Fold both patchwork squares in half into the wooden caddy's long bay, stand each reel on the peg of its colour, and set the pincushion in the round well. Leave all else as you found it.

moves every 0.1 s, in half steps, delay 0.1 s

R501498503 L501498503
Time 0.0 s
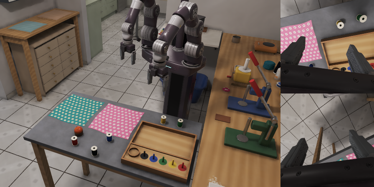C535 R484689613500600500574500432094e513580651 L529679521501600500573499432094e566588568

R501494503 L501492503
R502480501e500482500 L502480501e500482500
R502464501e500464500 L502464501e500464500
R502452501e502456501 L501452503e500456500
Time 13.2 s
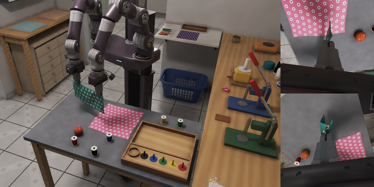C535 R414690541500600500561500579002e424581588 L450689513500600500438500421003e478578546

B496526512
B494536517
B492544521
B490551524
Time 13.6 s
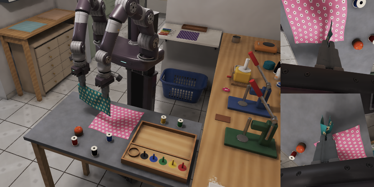C535 R426690534500600500559500581002e435581581 L462689508500600500441500419003e490578541

B489557527
R500498504 B488561529
B487564531
B487565532
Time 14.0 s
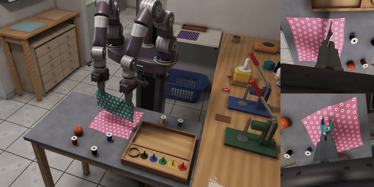C535 R456690519500600500552500586002e461581566 L495689495500600500448500415003e519578531

B488564531
B489561529
B489556527
B490549524
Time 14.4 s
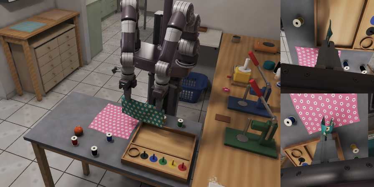C535 R493690504500600500543500590002e492581552 L534689484499600500456500410003e554578522

B492542520
B494533516
B496524512
B498514507
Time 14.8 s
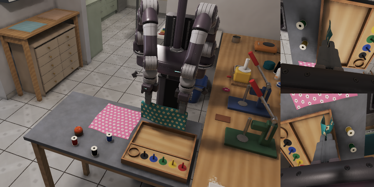C535 R518690497500600500538500593002e514581544 L560689480499600500462500407003e578578518

hold
hold
hold
hold
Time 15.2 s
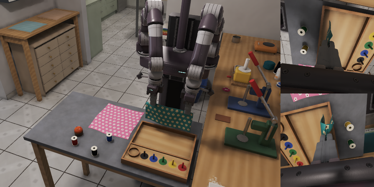C535 R522690495500600500536500593002e518581543 L564689479500600500463500407003e582578518

hold
hold
hold
hold
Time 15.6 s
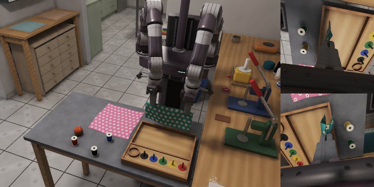C535 R523690495500600500536500593002e518581543 L565689479500600500463500407003e582578518

hold
hold
hold
hold
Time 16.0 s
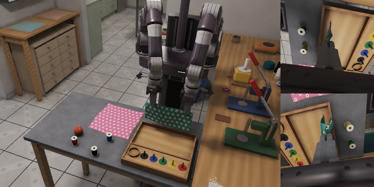C535 R522690495500600500536500593002e518581543 L564689479500600500463500407003e582578518

hold
hold
R503534499500498500500 L504534502500498500500
R505572496500496500500 L507572499501496498500
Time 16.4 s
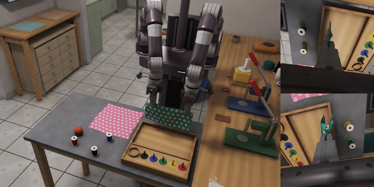C535 R523690495500600500536500593002e518581543 L564689479500600500463500407003e582578518

R498588486 L502586487
R493586474 L494586477498498499500
R485578463 L485578463
R479568453 L482568452
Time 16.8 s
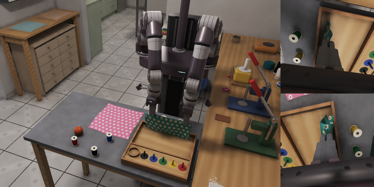C535 R522708491500600501535499594002e519594533 L564707475501600501465501406003e578590508

R478562446 L480562447
R477558443 L479558444
R479550449 L479548449
R482540452 L482538452
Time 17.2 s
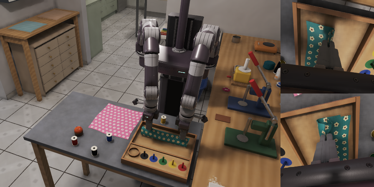C535 R518722480500600501535499594002e516611524 L560722464501600501465501406003e575606498

R482532457 L483532458
R483524462 L485524463
R490512479 L489512477
R496504495
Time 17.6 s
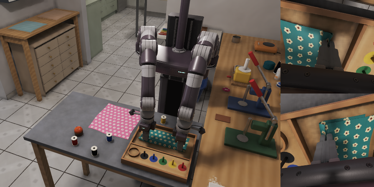C535 R514730470500600501535499594002e514624519 L556730454501600501465501406003e573618493

hold
hold
R501498503
hold
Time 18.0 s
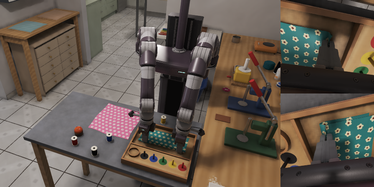C535 R514731469500600500535500594002e514625519 L556730453501600500465500406003e573619493

R500498500500500500512 L500498500500500500511
R499496497 L499498497
R497494492 L497496492
R494492486 L494492486
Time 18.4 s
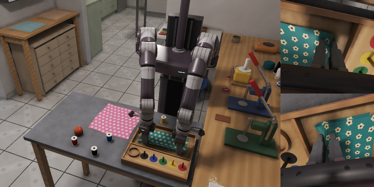C535 R514731468500600500535500594014e514625519 L556730452501600500465500406014e573619493

R492482485 L494482486
R495466488 L495464488
R493440501 L493440501
R489414517 L489414517
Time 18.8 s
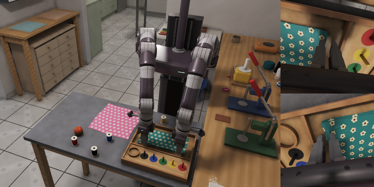C535 R513727465500600500535500594014e513624519 L555726448501600500465500406014e573618493

R471418539500500500526 L469418538500502500526
R445452564 L443450563
R427482577 L425482576
R420494583501502498500 L419496580
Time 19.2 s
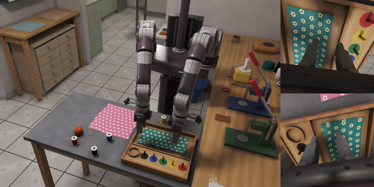C535 R506712472500600499535501594040e509608524 L548711456500600499465500406040e570604500

R420498583 L419498580
R422500583502502501500 L421498581
R422498583 L422500582502502501500
R422498583 L421500581
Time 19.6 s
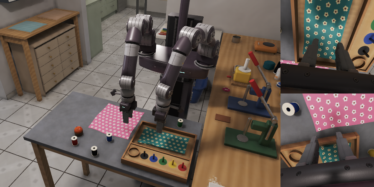C535 R488711489501600499536500593040e498599532 L530711473501600499465500406040e559602509

R422500583 L420500583
R422500582502502501500 L421500581
R422498582 L420498578501502503500
R422498582 L422500579
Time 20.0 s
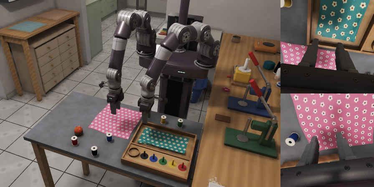C535 R472711505501600499536500593040e486594540 L514711488501600500464500407040e548602519

R431500575 L429500574
R443498563 L441500562502502501500
R463498542 L461500541
R486498518501502503500 L486500518
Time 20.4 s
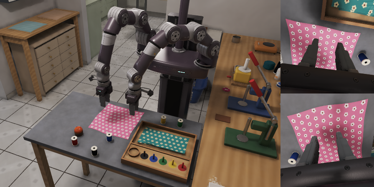C535 R454711523501600500537500593040e475593549 L496711506501600500463500407040e540605529

hold
R503498499
L502498501
R499514502 L499514502
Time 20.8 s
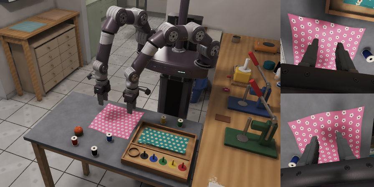C535 R452711525500600500538500593040e474593550 L494711508500600500462500407040e539606530

R496542500 L496542500
R495566497 L495566497
R496580495 L496580495
R497576496 L499578497
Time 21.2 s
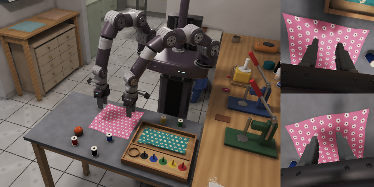C535 R451718525500600500538500593040e471600548 L493717508501600500462501407040e536613529

R500558500 L503560499
R504542502 L504542502
R505530503 L504530502
R504518502 L504518502
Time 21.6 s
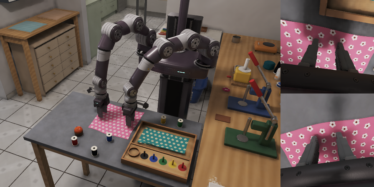C535 R450734524500600500538499593040e468612544 L492734507501600501462501407040e534625528

R502506501 L502506501
L504506502
hold
hold
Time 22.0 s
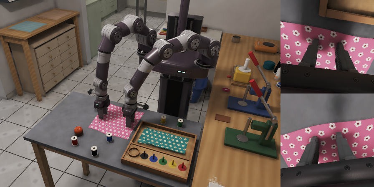C535 R451736524500600500538500593040e467614543 L492736507500600500462500407039e534627528

R502504501501500498490 L504506502500500500490
R502504501501500498490 L504508502500500500490
R502504501500500500490 L504506502500500500490
L504504502500500500490
R502502501 L502502501501500498490
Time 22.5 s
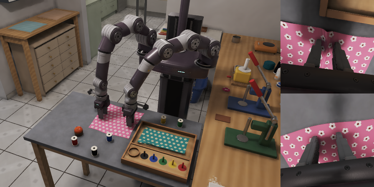C535 R451736524500600500538500593039e467614543 L492736507500600499462499407027e534627528

R504502502501500498490 L503502499500500500490
R504500502500500500490 L504502502500500500491
R503500504500498500490 L505502503500500500494
R503502504500498500490
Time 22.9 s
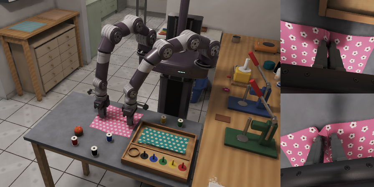C535 R450736524500600500538500593021e467614543 L492736507500600500462500407008e534627528

R504502502500500500494
R504500502501500498494
hold
hold
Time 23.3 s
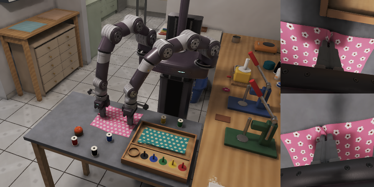C535 R451736524500600500537500593003e467614543 L492736507500600500462500407003e534627528

R502468501 L503468499
R502432501 L502432501
R504408502 L504408502
R504396505 L503396504
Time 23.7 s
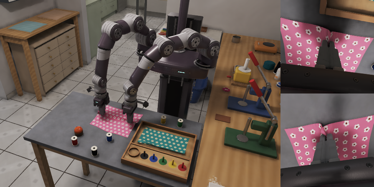C535 R450730524501600500537500593003e469608545 L492729507500600500462500407003e535620528

R503392504 L503392504
R503392499 L504394500
R514396494 L514398494
R530404489 L530404489
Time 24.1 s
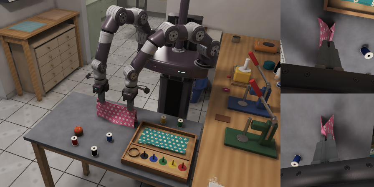C535 R451707524500600499537501593003e475590552 L492706507500600499462499407003e540603531

R557428480 L557428480
R583452470 L583454470501498498500
R595476463 L597476464
R599492460500498500500 L600492463
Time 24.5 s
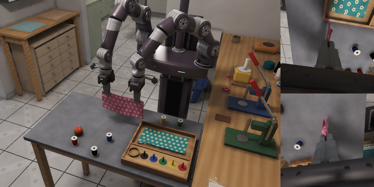C535 R462691519500600500537500593003e486579555 L504690503500600499463499407003e550589530

R600498461 L598498462
R600498463 L600500461500498500500
R598498462 L601498464
R600498461501498498500 L601498464
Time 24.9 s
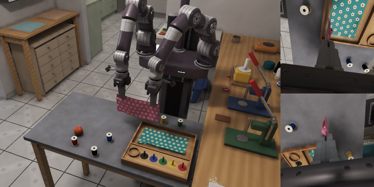C535 R483690511499600500537500593003e498578551 L525690494499600500464500407003e562582526

R600498461 L600500461499500497500
R600498463 L600498461
R598498462 L600498463499498497500
R595498463498498499500 L599500465
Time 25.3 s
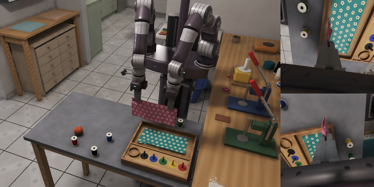C535 R505690502500600501536500593003e509579546 L547689486499600500464500407003e573579522

R583500470 L583498470
R563498478 L563498478
R533498488 L535498489
hold
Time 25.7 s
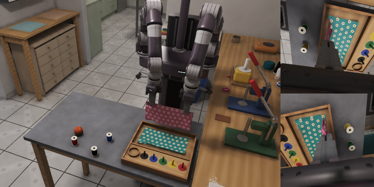C535 R521690496499600500535500594003e519582543 L563689480499600500465500406003e583578518

L499498502
R498498504
hold
hold
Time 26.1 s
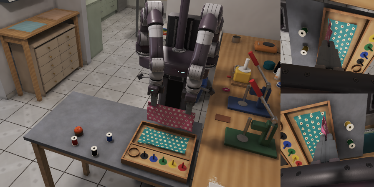C535 R524690495500600500535500594003e519582542 L566689479500600500465500406003e583578518

R501498503
hold
hold
hold
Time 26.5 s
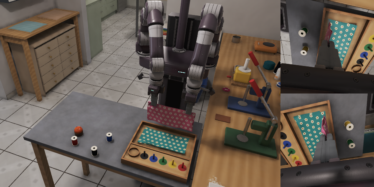C535 R524690495500600500535500594003e519582542 L566690479500600500465500406003e583578518

R500534504 L500534500
R501570503500502500500 L499570497
R497584489 L496586487
R489584477 L491586473
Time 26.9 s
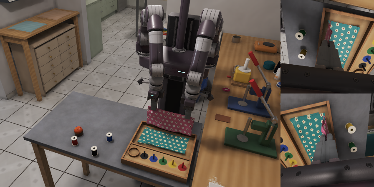C535 R524700495500600500536500593003e520587539 L566700478500600500465501406003e581583514

R483576462 L486576461
R479568453 L481566454
R475562447 L477560448
R476558445 L478558446
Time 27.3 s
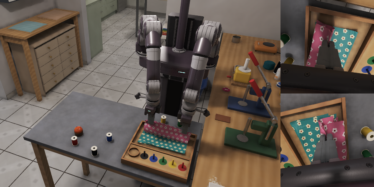C535 R521717485500600501536499593003e518602528 L562716468501600501465501406003e577598503

R477548448 L479548449
R481538454 L482540452
R482530460 L483530458
R482526464 L485524463
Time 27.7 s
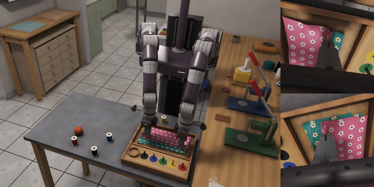C535 R516727474500600501536499593003e515617522 L558727457501600501465501406003e574612496

R489514478 L490514479
L496504494
hold
hold
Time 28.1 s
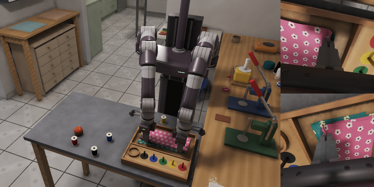C535 R515730469500600500536500593003e514624520 L556729453500600500465500406003e573618493

R499500502
hold
R497500501500500500511 L500498500500500500511
R497498501 L498498499
